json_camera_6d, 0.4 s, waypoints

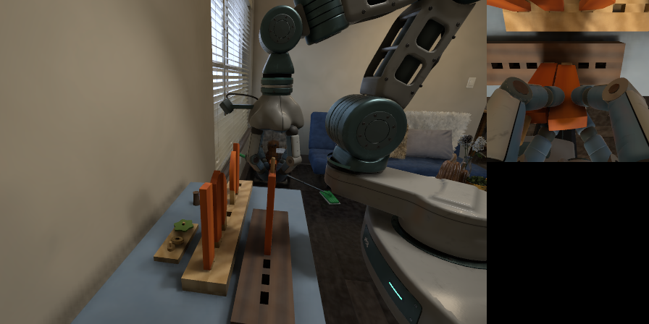R 62 20 499, 0 94 35, 80 -21 56, 18, tips 0 -19 156, 19 0 156, 0 18 157, -18 0 156. Base. Camera 405, 1 -94 -34
{"arm": {"position": [0.062, 0.020, 0.499], "rotation": [-0.599, -0.281, 0.750, 0.801, -0.209, 0.561], "gripper": 0.018, "thumb": [0.000, -0.019, 0.156], "index": [0.019, 0.000, 0.156], "middle": [0.000, 0.018, 0.157], "ring": [-0.018, 0.000, 0.156]}, "base": [0.000, 0.000, 0.000]}

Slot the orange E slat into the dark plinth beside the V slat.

{"arm": {"position": [0.062, 0.029, 0.502], "rotation": [-0.600, -0.271, 0.753, 0.800, -0.205, 0.564], "gripper": 0.003, "thumb": [0.000, -0.002, 0.147], "index": [-0.011, 0.001, 0.136], "middle": [0.000, -0.011, 0.137], "ring": [0.010, 0.001, 0.139]}, "base": [0.000, 0.000, 0.000]}
